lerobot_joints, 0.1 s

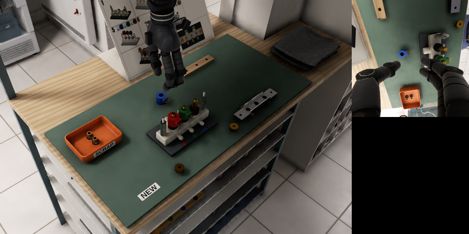R joints 119 16 -122 89 -68 30 -3, 826 -45 137, -5 0 -100, -96 28 5, 49, tips 0 -36 177, 15 35 178, -15 35 179. Torso joints 606. Base. Camera 298 534 785, 44 -54 -72, -75 -66 4
{"j1.pos": 118.6, "j2.pos": 16.3, "j3.pos": -121.9, "j4.pos": 89.2, "j5.pos": -68.1, "j6.pos": 30.3, "j7.pos": -3.3, "grip.pos": 32, "thumb_x.pos": 0.0, "thumb_y.pos": -36.2, "thumb_z.pos": 176.8, "index_x.pos": 15.2, "index_y.pos": 34.8, "index_z.pos": 178.2, "middle_x.pos": -15.2, "middle_y.pos": 34.8, "middle_z.pos": 178.5, "t1.pos": 606.0, "forward.pos": 0.0, "left.pos": 0.0, "turn_left.pos": 0.0}

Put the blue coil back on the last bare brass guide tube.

{"j1.pos": 116.2, "j2.pos": 16.1, "j3.pos": -123.6, "j4.pos": 87.0, "j5.pos": -66.5, "j6.pos": 28.4, "j7.pos": -4.9, "grip.pos": 32, "thumb_x.pos": 0.0, "thumb_y.pos": -36.3, "thumb_z.pos": 176.7, "index_x.pos": 15.2, "index_y.pos": 35.6, "index_z.pos": 178.1, "middle_x.pos": -15.2, "middle_y.pos": 35.2, "middle_z.pos": 178.4, "t1.pos": 604.9, "forward.pos": 0.0, "left.pos": 0.0, "turn_left.pos": 0.0}
